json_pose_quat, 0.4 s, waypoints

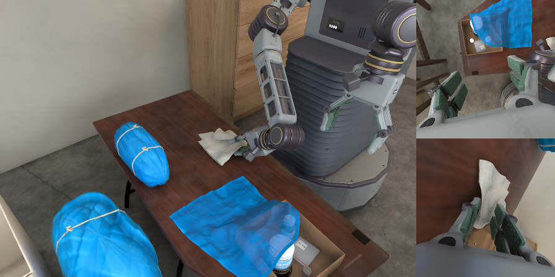R 579 -22 44, 0 -77 -64, 1 -64 77, 32. L 599 325 315, 20 2 -98, 8 -100 0, 92. Camera 1156 531 724, -48 -61 -63, -78 62 0
{"right": {"position": [0.579, -0.022, 0.044], "rotation": [0.422, 0.906, 0.005, 0.000], "gripper": 0.032}, "left": {"position": [0.599, 0.325, 0.315], "rotation": [0.006, -0.994, -0.039, -0.103], "gripper": 0.092}}

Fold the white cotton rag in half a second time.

{"right": {"position": [0.585, -0.007, 0.080], "rotation": [0.301, 0.952, 0.057, 0.014], "gripper": 0.049}, "left": {"position": [0.599, 0.324, 0.315]}}
